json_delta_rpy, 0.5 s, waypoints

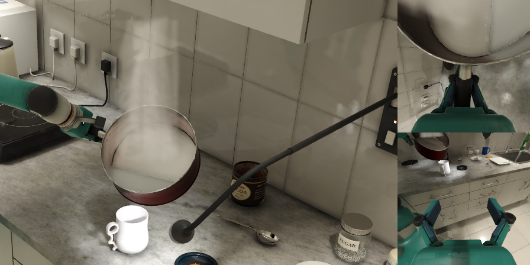R 395 -57 175, 31 92 -24, 95 -32 2, 96. L 219 522 225, 8 76 -65, 24 -64 -73, 4. Camera 1387 -473 1029, -58 68 -45, 73 67 8

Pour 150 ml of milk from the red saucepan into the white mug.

{"right": {"position": {"x": -0.7, "y": -0.8, "z": 0.2}}, "left": {"position": {"x": -0.3, "y": -1.2, "z": 3.8}, "rotation": {"roll": 1.0, "pitch": -2.6, "yaw": 0.0}, "grip": 0.00}}
